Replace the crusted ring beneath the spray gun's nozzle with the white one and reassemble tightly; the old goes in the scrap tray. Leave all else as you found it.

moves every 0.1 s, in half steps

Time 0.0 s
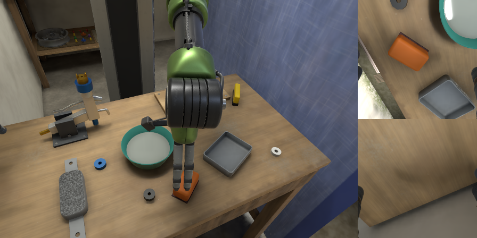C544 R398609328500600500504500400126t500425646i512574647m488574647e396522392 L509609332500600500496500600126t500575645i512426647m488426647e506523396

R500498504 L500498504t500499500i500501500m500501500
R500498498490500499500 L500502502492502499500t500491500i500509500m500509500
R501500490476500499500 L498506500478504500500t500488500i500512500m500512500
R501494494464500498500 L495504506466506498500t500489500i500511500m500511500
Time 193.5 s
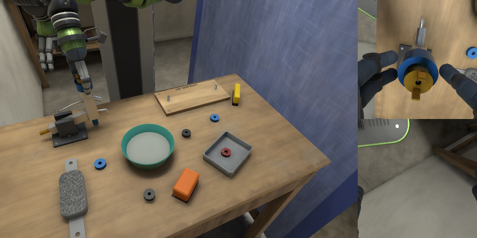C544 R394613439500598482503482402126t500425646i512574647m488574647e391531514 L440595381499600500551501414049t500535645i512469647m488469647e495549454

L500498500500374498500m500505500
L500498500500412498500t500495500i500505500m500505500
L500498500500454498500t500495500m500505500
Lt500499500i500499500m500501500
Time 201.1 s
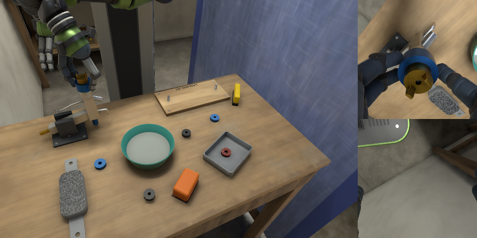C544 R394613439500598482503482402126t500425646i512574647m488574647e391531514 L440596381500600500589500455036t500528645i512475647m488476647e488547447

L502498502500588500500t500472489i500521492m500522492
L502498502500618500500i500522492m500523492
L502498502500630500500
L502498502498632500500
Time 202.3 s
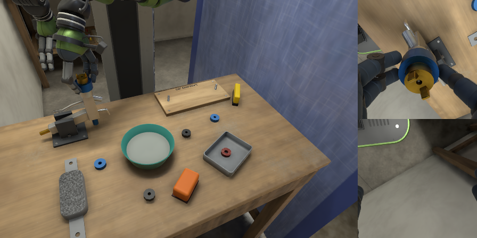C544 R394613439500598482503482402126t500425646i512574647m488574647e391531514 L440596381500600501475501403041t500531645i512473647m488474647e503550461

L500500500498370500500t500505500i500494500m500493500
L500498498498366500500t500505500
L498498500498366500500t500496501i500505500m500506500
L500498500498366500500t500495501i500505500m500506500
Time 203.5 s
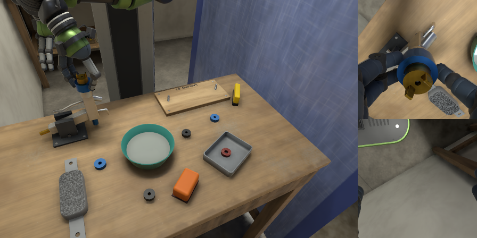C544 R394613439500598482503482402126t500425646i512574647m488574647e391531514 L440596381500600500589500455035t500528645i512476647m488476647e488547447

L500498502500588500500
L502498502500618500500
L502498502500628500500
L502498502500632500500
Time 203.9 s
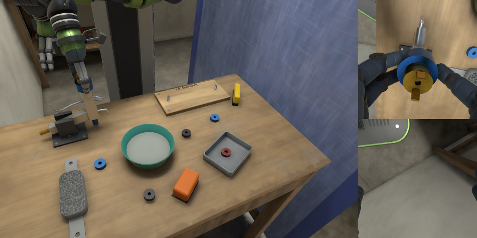C544 R394613439501598482503482402126t500425646i512574647m488574647e391531514 L440596381500600501541501409035t500528645i512476647m488476647e495549453

L502498502498632502500
L502498502498632502500
L502496502498626502500t500479493i500517494m500517494
L502496500498588502500t500493498i500506498m500506498
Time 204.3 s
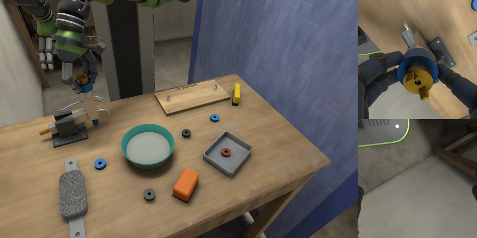C544 R394613439501598482503482402126t500425646i512574647m488574647e391531514 L440596381501600501466501406035t500528645i512476647m488476647e503550460

L500498500498540502500t500501500i500499500m500499500
L502498502500472502500t500502500i500498500m500498500
L500498502500418502500t500503500i500497500m500497500
L500500502500382500500t500503500i500496500m500496500
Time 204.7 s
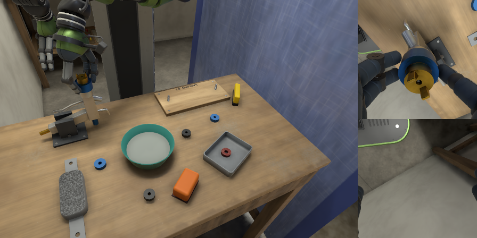C544 R394613439500598482503482402126t500425646i512574647m488574647e391531514 L440596381500600501475501403041t500531645i512473647m488474647e503550461

L500500500500370500500t500505500i500494500m500493500
L500498498498366500500t500505501
L498498498498366500500t500496501i500505500m500506500
L500498500498366498500t500495500i500505500m500506500
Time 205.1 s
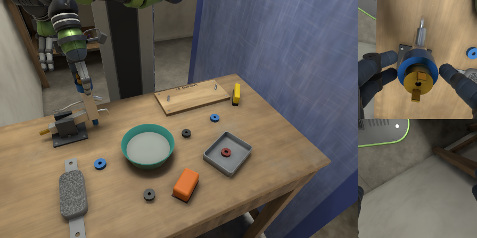C544 R394613439500598482503482402126t500425646i512574647m488574647e391531514 L440596381499600500551501414049t500535646i512469647m488469647e495549454

L500498500500374498500t500495500i500505500m500506500
L500498500500412498500t500494500i500505500m500506500
L500498500500454500500t500498500i500505500m500506500
Lt500495499i500504499m500505499
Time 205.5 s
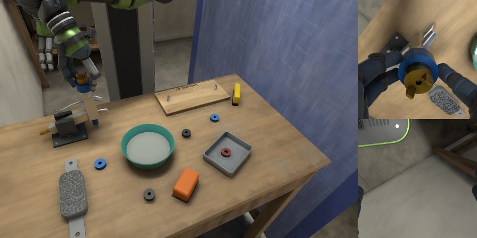C544 R394613439501598482503482402126t500425646i512574647m488574647e391531514 L440596381500600500590500457038t500531646i512475647m488475648e488547447

L502500502500504500500t500484495i500511497m500512496
L502500500500544500500t500474490i500518493m500519492
L502500500500588500500t500471488i500521492m500521491
L502498502500618500500t500473489m500521492
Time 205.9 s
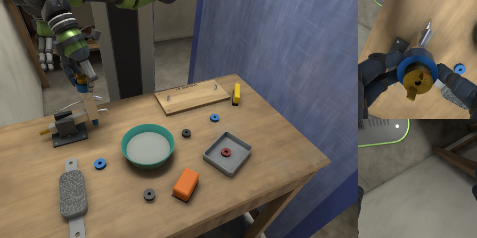C544 R394613439501598482503482402126t500425646i512574647m488574647e391531514 L440596381500600500573501432035t500528645i512475646m488476646e490548449

L502498502500630500500
L502498502498632500500t500474490
L502498502498632500500
L502498502498632502500
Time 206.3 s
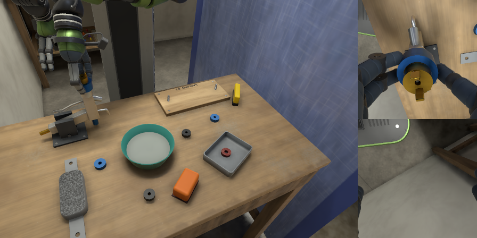C544 R394613439501598482503482402126t500425646i512574647m488574647e391531514 L440596381500600501513501401035t500528645i512475646m488476646e499549457

L502496502498626502500t500480493i500516495m500516495
L502496500498590502500t500493499i500506499m500506499
L502498500498540502500t500501500i500499500m500499500
L502498502500472502500t500502500i500498500m500498500
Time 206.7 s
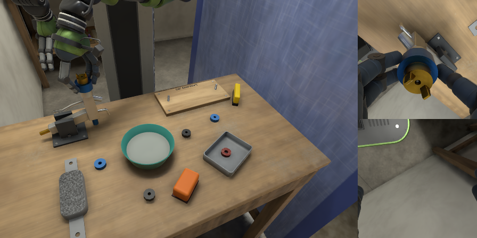C544 R394613439500598482503482402126t500425646i512574647m488574647e391531514 L440596381501600500457500410037t500529645i512474647m488475647e504550461

L502498502500418502500t500503500i500497500m500497500
L500500500500384500500t500503500i500496500m500496500
L500500500498370500500t500504500i500494500m500494500
L498498498498366500500t500505500m500495500
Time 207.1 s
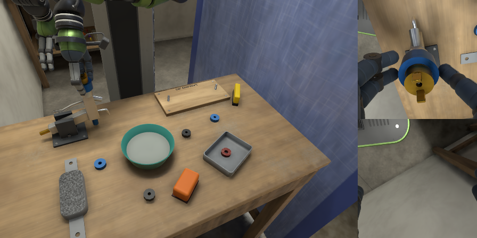C544 R394613439500598482503482402126t500425646i512574647m488574647e391531514 L441596381500600501513501401046t500533645i512470647m488471647e500549458

L498498498498366500500t500496501i500505500m500505500
L498498498500366500500t500496501i500505500m500505500
L500498500500374498500t500495500i500505500m500506500
L500498500500412498500t500495500i500505500m500506500
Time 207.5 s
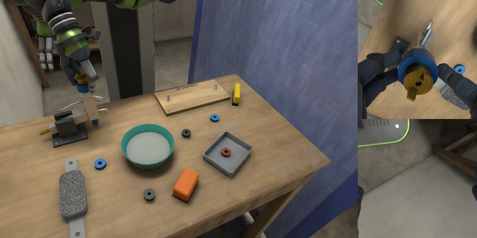C544 R394613439500598482503482402126t500425646i512574647m488574647e391531514 L440596381499600500585500447040t500531646i512474647m488474647e490548449

L502498500500454498500t500494500i500505500m500506500
Lt500499500i500501500m500501500
Lt500489497i500508498m500509497
Lt500479492i500516495m500517494
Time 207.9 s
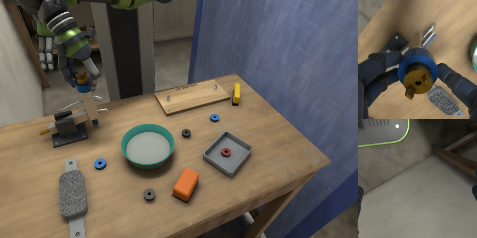C544 R394613439500598482503482402126t500425646i512574647m488574647e391531514 L440596381500600500591500458036t500529646i512475647m488475647e488547447

L502500502500508500500t500472488i500522492m500523491
L502498502500544500500t500473489
L500498502500586500500i500522492m500523491
L502498502500618500500m500523492
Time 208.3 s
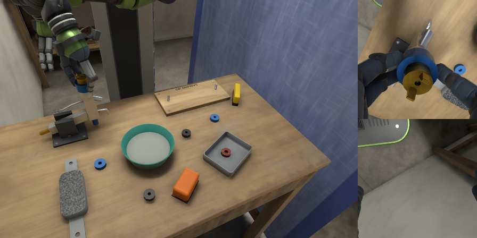C544 R394613439501598482503482402126t500425646i512574647m488574647e391531514 L440596381500600501579501439034t500527645i512476646m488476646e490548449

L502498502498630500500
L502498502498632500500
L502498502498632502500
L502498502500632502500
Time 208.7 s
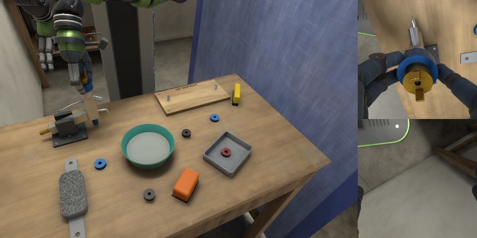C544 R394613439501598482503482402126t500425646i512574647m488574647e391531514 L440596381500600501502501400034t500528645i512476646m488476646e499549457

L502498502498626502500t500479493i500517495m500518494
L502498500498588502500t500493499i500506499m500506499
L500498500498540502500t500501500i500499500m500499500
L502498502500472502500t500502500i500498500m500498500
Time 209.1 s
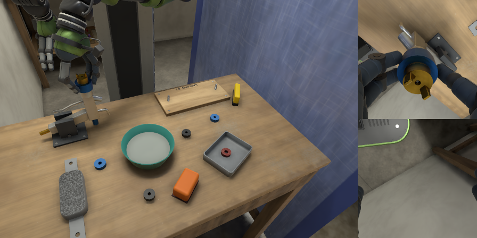C544 R394613439500598482503482402126t500425646i512574647m488574647e391531514 L440596381500600500458500409038t500529645i512474647m488474647e504550461

L502500502500418500500t500503500i500497500m500497500
L500500500500382500500t500503500i500496500m500496500
L500500500498370500500t500505500i500494500m500494500
L498498498498366500500t500505500
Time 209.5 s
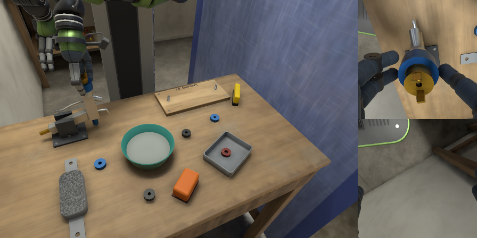C544 R394613439500598482503482402126t500425646i512574647m488574647e391531514 L441596381500600501523501403048t500534645i512469647m488469647e500549458

L498498500498366500500t500496501i500505500m500506500
L498498500498366500500t500495501i500505500m500506500
L500498500500374498500t500495500i500505500m500506500
L500496498500412498500t500494500i500505500m500506500
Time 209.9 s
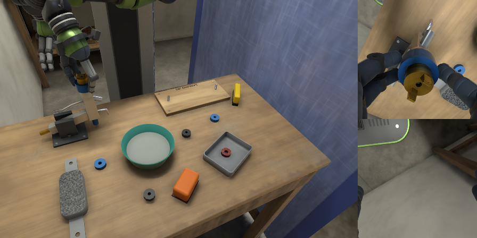C544 R394613439500598482503482402126t500425646i512574647m488574647e391531514 L440596381499600500585500447040t500531646i512474647m488474647e490548449

L502496500500454498500t500499500i500505500m500506500
L502498500t500499500i500501500m500502500
Lt500489497i500508498m500509497
Lt500478492i500516495m500517494
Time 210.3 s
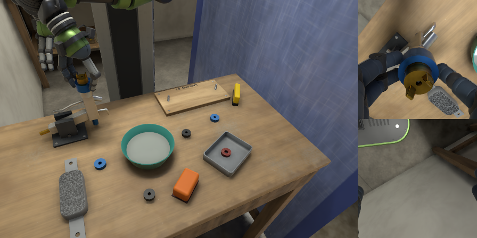C544 R394613439501598482503482402126t500425646i512574647m488574647e391531514 L440596381500600500591500458036t500529646i512475647m488476647e487547447

L502498500500506500500t500469487i500523491m500524490
L502498502500536500500t500469487i500524491m500525490
L502498502500570500500i500525490m500526489
L502498502500594500500t500469487
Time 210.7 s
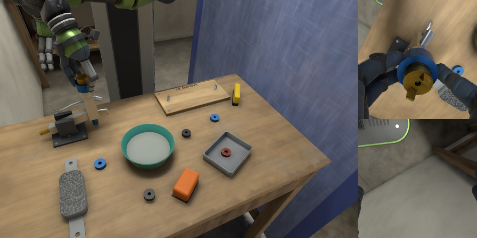C544 R394613439501598482503482402126t500425646i512574647m488574647e391531514 L440596381500600500577500436034t500527645i512476647m488477647e490548449

L502498502500604500500
L502498502500606500500
L502498502498600500500
L502496502498570502500
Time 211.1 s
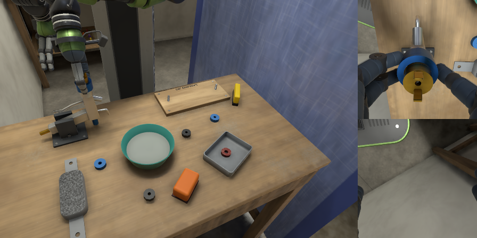C544 R394613439501598482503482402126t500425646i512574647m488574647e391531514 L440596381501600500527500404034t500527645i512476646m488477647e497549455

L502496502498536502500
hold
hold
hold
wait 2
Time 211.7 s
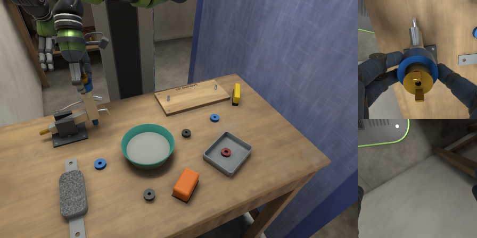C544 R394613439500598482503482402126t500425646i512574647m488574647e391531514 L440596381500600500518500402034t500527645i512476646m488477647e499549457

hold
L502494502
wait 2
L502494502500548500500
L502494502500588500500
L502494502498582500500
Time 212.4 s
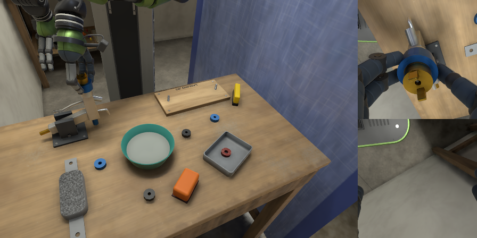C544 R394613439501598482503482402126t500425646i512574647m488574647e391531514 L440596381500600501489501401034t500527645i512475647m488477647e501549459

hold
L506494501498520500500i500528489m500524490
hold
hold
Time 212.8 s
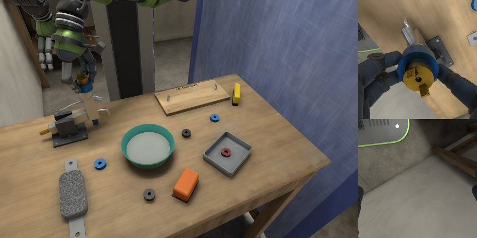C544 R394613439501598482503482402126t500425646i512574647m488574647e391531514 L439596381500600500477500403033t500527645i512474647m488479646e503550461

hold
L508496501500502500500t500476492i500522493m500517494
Lt500492498i500508498m500506498
Lt500501500i500499500m500499500
L508492501
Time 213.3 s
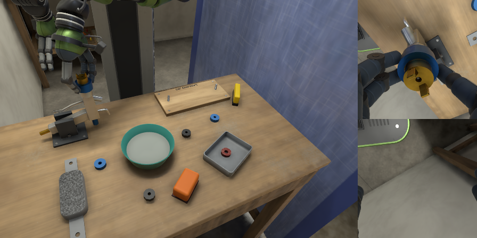C544 R394613439501598482503482402126t500425646i512574647m488574647e391531514 L440596381500600500478500402036t500529645i512473647m488477647e503550461

L508476501t500501500i500499500m500499500
L506454501t500502500i500498500m500499500
L506426505500502500500t500507500i500492500m500490500
L509408513t500517500i500484500m500479499
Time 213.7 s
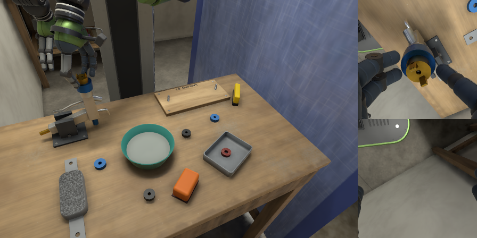C544 R394613439500598482503482402126t500425646i512574647m488574647e391531514 L441591381500600500477500403041t500531645i512472647m488474647e503550460

L525404533t500518500i500482499m500478499
L539408553t500511500m500486499
L551420566i500493500m500494500
L551434568t500501500i500497500
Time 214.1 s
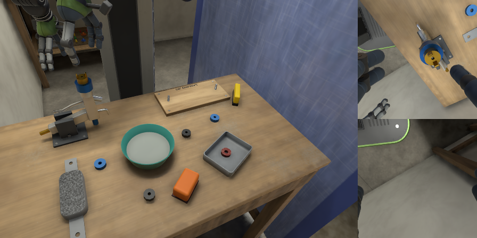C544 R394613439501598482503482402126t500425646i512574647m488574647e391531514 L446573388500600499476499403078t500548645i512453646m488453646e506550464

L544450557
L534464542
L519478524
hold
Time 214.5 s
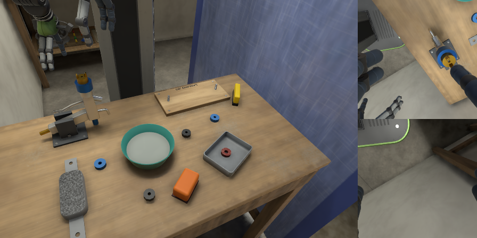C544 R394613439500598482503482402126t500425646i512574647m488574647e391531514 L452566396500600499476499403079t500549645i512452647m488452647e511549469

hold
hold
hold
hold
hold
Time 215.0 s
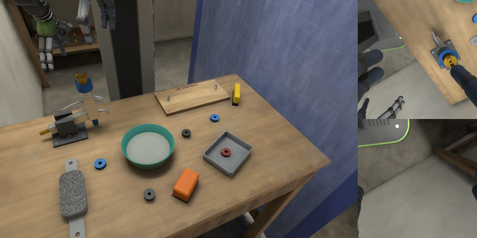C544 R394613439500598482503482402126t500425646i512574647m488574647e391531514 L453565397500600500476500403079t500549645i512452647m488452647e511549469

L500502500
hold
hold
L500502500
hold
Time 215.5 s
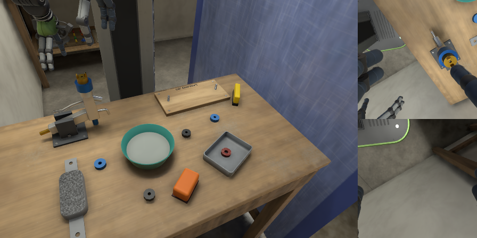C544 R394613439500598482503482402126t500425646i512574647m488574647e391531514 L452566397500600500476500403079t500549645i512452647m488452647e511549469

L500500500
hold
hold
hold
